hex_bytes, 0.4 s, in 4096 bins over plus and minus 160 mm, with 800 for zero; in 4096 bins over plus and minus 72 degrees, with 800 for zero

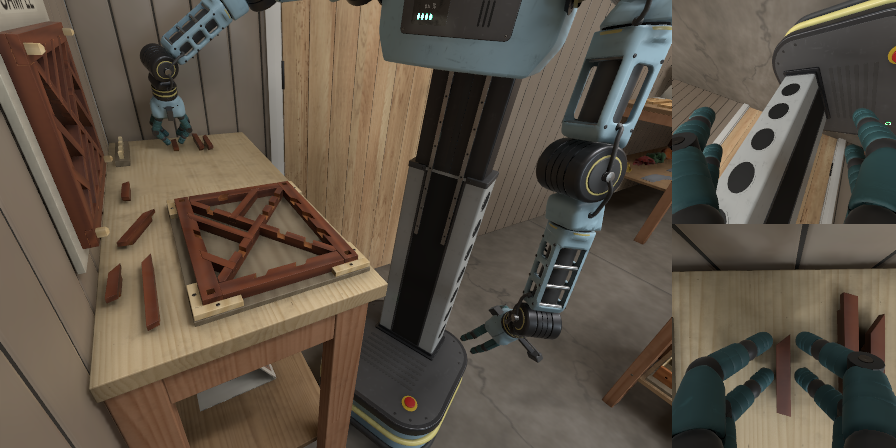R -460 316 959, -17 93 34, 88 -1 47, 18, tips 19 -17 131, 19 18 131, -19 17 131, -19 -18 131. L 439 657 587, 6 80 60, -80 39 -45, 112, tips 19 66 131, 19 -66 131, -19 -66 131, -19 66 131. Base. Camera 1220, 3 52 85, 100 -6 0

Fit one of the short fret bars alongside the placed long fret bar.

7F080182E800800800EEF80084E8018007B180180079D801800864801800800800800800800000800800800800800800800800800800800800800800800
